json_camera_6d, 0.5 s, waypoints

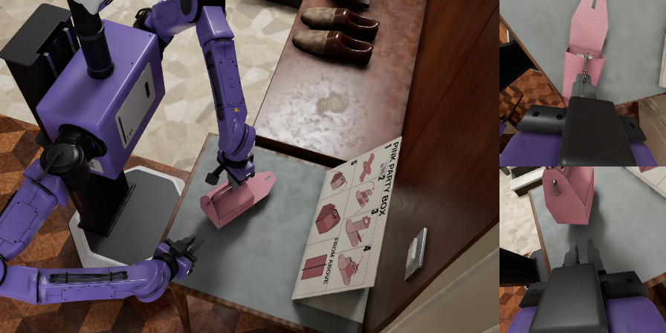R -143 203 1313, 45 -29 85, 82 51 -26, 20. L -39 43 1331, -4 52 85, 63 68 -38, 3. Base. Camera 2052, 5 -52 -85
{"right": {"position": [-0.143, 0.203, 1.313], "rotation": [0.353, -0.814, -0.461, 0.822, 0.505, -0.264], "gripper": 0.020}, "left": {"position": [-0.039, 0.043, 1.331], "rotation": [0.775, -0.520, 0.359, 0.631, 0.676, -0.381], "gripper": 0.003}, "base": [0.000, 0.000, 0.000]}

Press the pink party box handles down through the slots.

{"right": {"position": [-0.155, 0.236, 1.334], "rotation": [0.353, -0.815, -0.459, 0.823, 0.504, -0.261], "gripper": 0.021}, "left": {"position": [-0.038, 0.036, 1.320], "rotation": [0.933, 0.326, -0.152, -0.357, 0.785, -0.506], "gripper": 0.000}, "base": [0.000, 0.000, -0.001]}
